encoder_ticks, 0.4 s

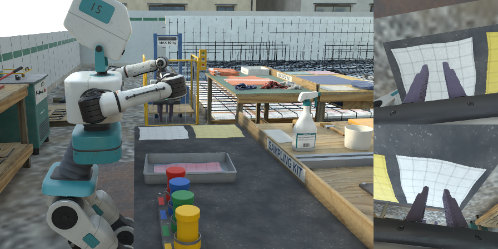R joints 101 -11 -92 83 -82 56 6, 349 273 102, 1 53 -85, -100 2 0, 33. L joints 127 89 -111 109 -84 106 -71, 351 470 104, 0 1 -100, 100 -2 0, 33. Torso joints 267. Base. Camera 180 -1650 558, 14 96 -24, 99 -14 0
3200,1928,1006,2997,1119,2681,2115,33,3497,3057,787,3284,1089,3250,1241,33,267,0,0,2048

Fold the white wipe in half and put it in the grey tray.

3183,1923,983,3004,1097,2658,2128,33,3470,3073,776,3290,1074,3217,1230,33,267,0,0,2048
